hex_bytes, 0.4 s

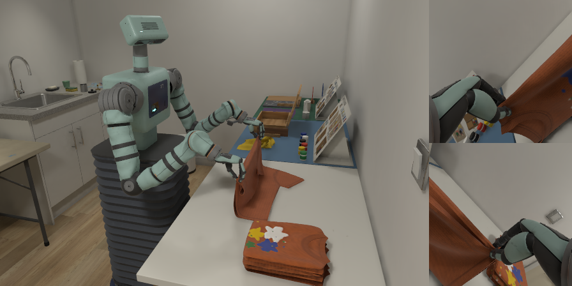R 76 530 1039, 32 94 -10, 90 -34 -27, 0, tips 13 29 105, 18 41 105, 2 41 105. L 204 530 1459, 32 94 -9, -90 33 27, 0, tips 13 -28 105, 18 -41 105, 4 -38 106. Base. Camera 690, -1 35 94, 100 3 0

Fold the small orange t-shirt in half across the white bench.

7FB6A3890838801802FFF8008008008008008008008008008019648957CB7FE801FEF800800800800800800800800800800800800
